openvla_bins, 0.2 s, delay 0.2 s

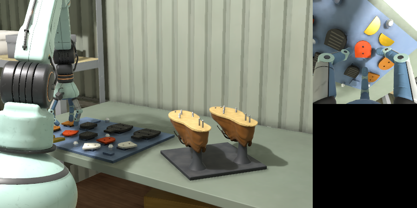R -330 63 1719, 1 97 23, -82 -12 57, 63, tips 0 -40 147, 34 20 147, -34 20 146. Base. Camera 1295, -1 -97 -23

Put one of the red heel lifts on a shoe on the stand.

130 136 128 128 129 128 114 128 128 128 128 128 128 128 128 128 128 128 128
